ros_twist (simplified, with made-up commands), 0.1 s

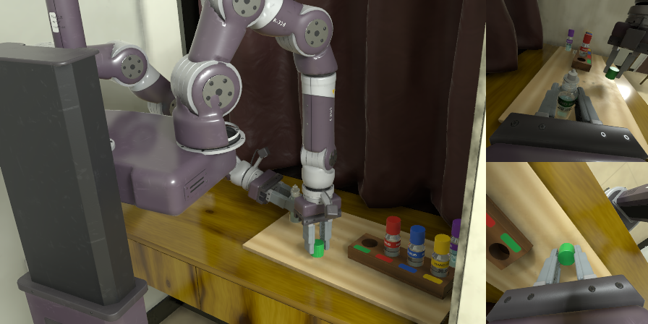R 254 -328 63, -4 1 -100, -76 65 3, 29. L 414 -210 66, -11 -96 -26, -99 12 0, 33. Base. Camera -734 -704 770, 79 44 -42, 46 -88 -6

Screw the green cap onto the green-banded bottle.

right_twist: {linear: {x: 0.116, y: 0.084, z: 0.084}, angular: {x: 0.02, y: -0.06, z: 1.39}}
right_gripper: {position: 0.024}
left_twist: {linear: {x: 0.000, y: 0.000, z: 0.000}, angular: {x: 0.00, y: 0.00, z: 0.00}}
left_gripper: {position: 0.031}
cmd_vel: {linear: {x: 0.000, y: 0.000}, angular: {z: 0.00}}
